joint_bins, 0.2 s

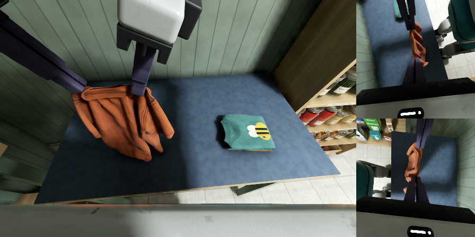R joints 106 15 -68 107 -76 89 9, 343 74 305, 11 37 -92, 99 -5 10, 5. L joints 119 66 -82 119 -54 92 -33, 348 194 306, 7 -38 -92, -99 4 -10, 3. Torso joints 321. Base. Head 0 54. Camera 143 0 480, 58 0 -81, 0 -100 0

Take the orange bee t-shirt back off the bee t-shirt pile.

120 129 123 123 124 125 118 13 120 124 123 123 121 125 125 0 128 128 128 128 128 128
